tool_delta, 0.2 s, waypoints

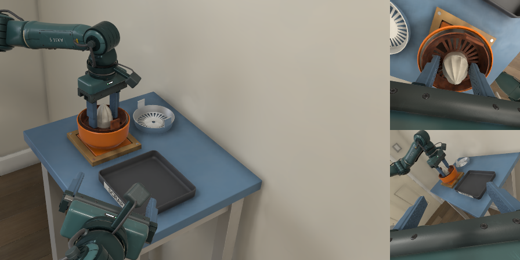R -78 535 564, 0 26 96, 95 30 -8, 110. L -162 675 977, 0 100 0, -65 0 -76, 54. Base. Camera 755, 5 58 81, 100 -9 0

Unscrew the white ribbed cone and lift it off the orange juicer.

R500500500 L500501500500500503502 B500500500
